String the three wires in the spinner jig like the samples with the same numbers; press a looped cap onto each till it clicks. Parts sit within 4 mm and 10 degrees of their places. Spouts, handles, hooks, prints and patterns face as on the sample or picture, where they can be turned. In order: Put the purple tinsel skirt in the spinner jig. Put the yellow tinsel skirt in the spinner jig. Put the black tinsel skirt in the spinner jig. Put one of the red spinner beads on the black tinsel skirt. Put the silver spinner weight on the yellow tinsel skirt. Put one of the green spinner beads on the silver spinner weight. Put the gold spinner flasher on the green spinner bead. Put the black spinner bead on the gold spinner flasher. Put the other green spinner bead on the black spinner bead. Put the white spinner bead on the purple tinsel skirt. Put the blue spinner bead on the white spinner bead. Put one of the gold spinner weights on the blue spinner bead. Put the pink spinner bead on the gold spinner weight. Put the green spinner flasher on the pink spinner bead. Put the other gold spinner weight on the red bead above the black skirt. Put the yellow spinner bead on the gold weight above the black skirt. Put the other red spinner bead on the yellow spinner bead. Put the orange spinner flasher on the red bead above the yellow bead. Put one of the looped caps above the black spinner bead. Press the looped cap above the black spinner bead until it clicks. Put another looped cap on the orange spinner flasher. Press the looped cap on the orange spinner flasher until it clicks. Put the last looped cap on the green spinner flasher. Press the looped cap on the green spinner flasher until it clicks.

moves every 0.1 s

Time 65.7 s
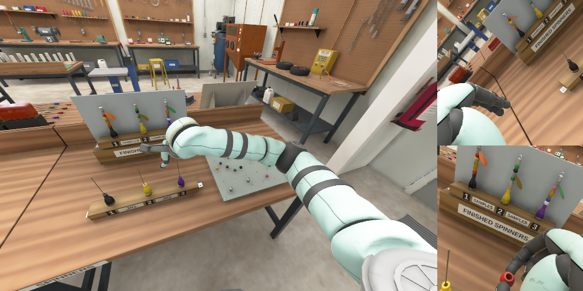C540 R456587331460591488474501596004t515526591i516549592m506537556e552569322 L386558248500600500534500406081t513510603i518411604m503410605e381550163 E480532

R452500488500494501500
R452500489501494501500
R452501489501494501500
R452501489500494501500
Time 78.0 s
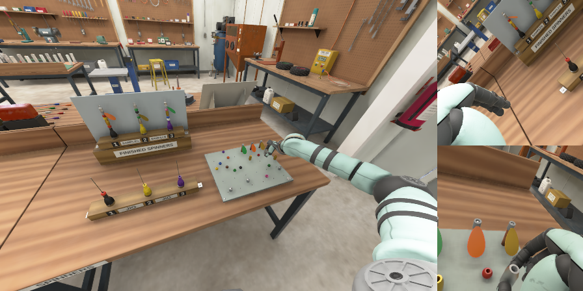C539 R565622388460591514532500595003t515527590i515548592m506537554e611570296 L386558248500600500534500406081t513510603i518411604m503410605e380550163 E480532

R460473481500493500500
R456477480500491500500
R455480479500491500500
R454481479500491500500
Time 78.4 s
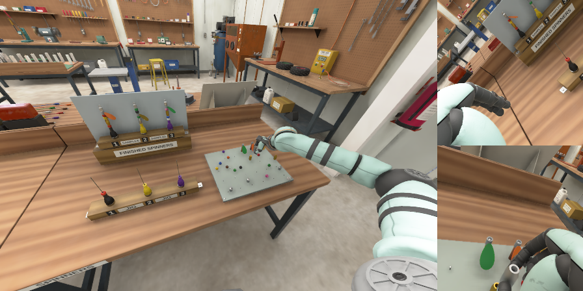C540 R546612379460591509521500598004t515527590i515548592m506538553e610567298 L386558248500600500534500406081t513510603i518411604m503410605e380550163 E480532

R454480479500491500500
R455480479500491501500
R455481479499491501500
R455481480499492500500
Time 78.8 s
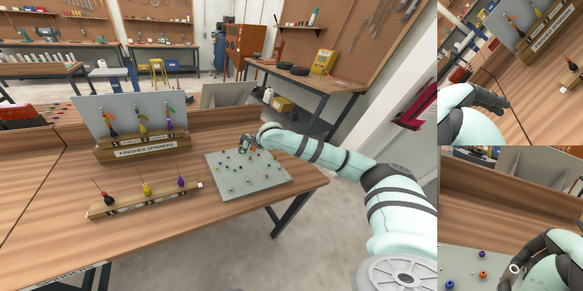C539 R526604370459591503507500600004t515527590i515548592m506538553e604568304 L386558248500600500534500406081t513510603i518411604m503410605e380550163 E480532

R455480480500492500500
R455480479500491500500
R456481478500491500500
R456480479500491500500
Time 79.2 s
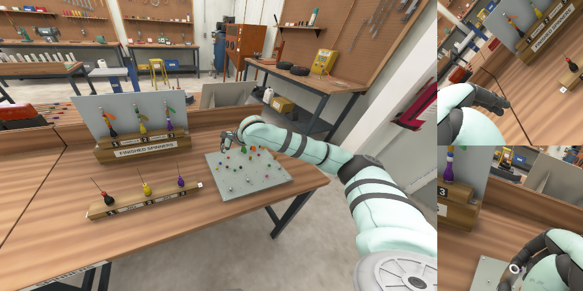C540 R505596361459591498495500600004t515527590i515548592m506538553e594568311 L386558248500600500534500406081t513510603i518411604m503410605e381550163 E480532

R455480479500491500500
R455480479500492500500
R455482479500492500500
R455484479500491500500
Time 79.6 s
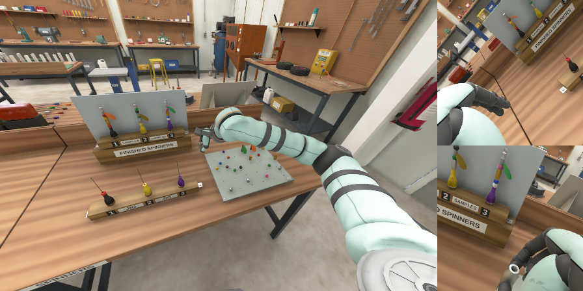C540 R485588352461592493482500598004t515527590i515548592m506538553e579567319 L386558248500600500534500406081t513510603i518411604m503410605e381550163 E480532

R453487479500491501500
R453492478500491501500
R453496478500492500500
R453498478500492500500
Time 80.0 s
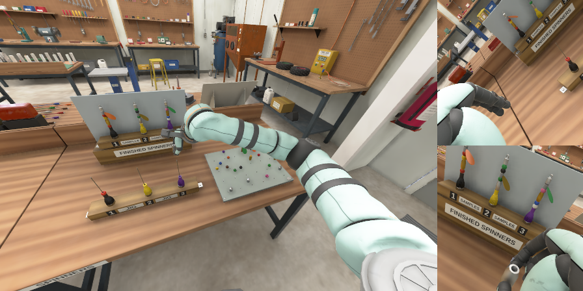C540 R464585342462592488469500595004t515527590i515548592m506538553e560565322 L386558248500600500534500406081t513510603i518411604m503410605e381550163 E480532

R454499478500491501500
R456500479500492501500
R462501481500493500500
R469503485500494500500
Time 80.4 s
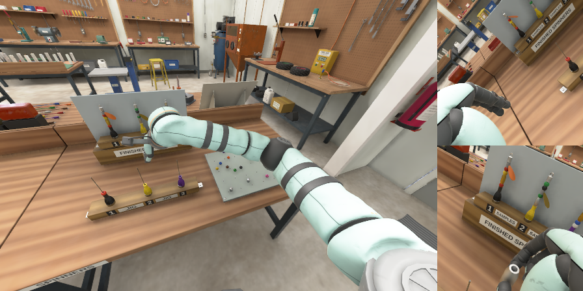C539 R444586333465592483457501590004t515527590i515548592m506538553e542565321 L386558248500600500534500406081t513510603i518411604m503410605e381550163 E480532

R480505490500496501500
R490506494501497501500
R497504497
R501500499500500501500
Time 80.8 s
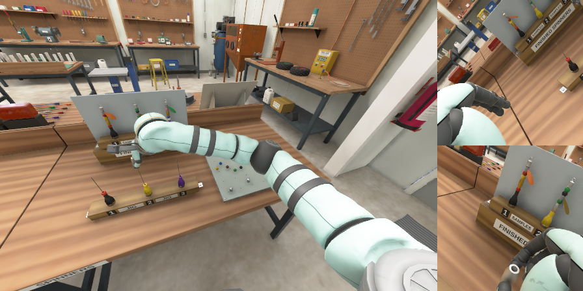C539 R437589330465592482453500588004t515527590i515548592m506538553e537567320 L386558248500600500534500406081t513510603i518411604m503410605e381550163 E480532

hold
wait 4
R502498500
hold
hold
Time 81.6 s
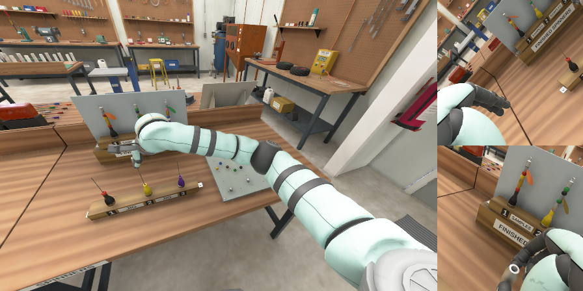C539 R437589330465592481453500588004t515527590i515548592m506538553e537567320 L386558248501600500534500406081t513510603i518411604m503410605e381550163 E480532

hold
R501503499
R501508499
R501509499
